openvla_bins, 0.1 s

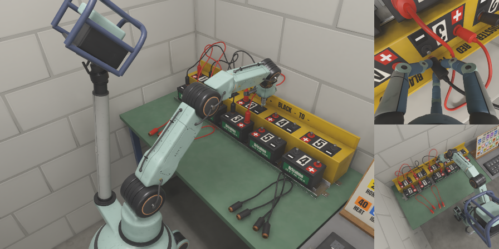R 363 -130 1362, 18 32 93, 18 -94 29, 21, tips 0 -18 146, 16 9 145, -17 9 145. Base. Camera 949, -5 -79 -61

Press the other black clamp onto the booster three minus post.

128 128 128 128 128 128 12 128 128 128 128 128 128 128 128 128 128 128 128
